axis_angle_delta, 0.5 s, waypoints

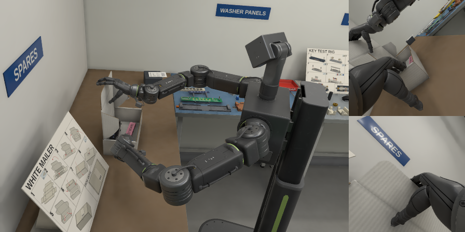R 724 15 1056, 83 24 -50, 48 14 87, 81, tips 12 -11 103, 18 89 104, 3 90 105, -11 90 102, -23 88 86. L 560 136 874, 14 -34 -93, -32 87 -37, 81, tips 13 10 103, 18 -90 104, 3 -90 105, -11 -90 102, -24 -88 86. Base. Camera 122 1147 1709, 21 -83 -51, -95 -29 8

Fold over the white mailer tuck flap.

right position: -2.5 -0.8 -1.5; rotation: 0.27 -0.96 -0.01 8.8; thumb: 0.0 0.0 0.0; index: 0.0 0.0 0.0; middle: 0.0 0.0 0.0; ring: 0.0 0.0 0.0; little: 0.0 -0.1 0.0
left position: -0.1 0.1 -0.8; rotation: 0.84 0.54 -0.08 1.8; gripper: 7.2; thumb: 0.0 0.0 0.0; index: 0.0 0.0 0.0; middle: 0.1 2.2 0.2; ring: 0.0 0.0 0.0; little: 0.0 0.0 0.0
base: 0.0 0.0 0.0
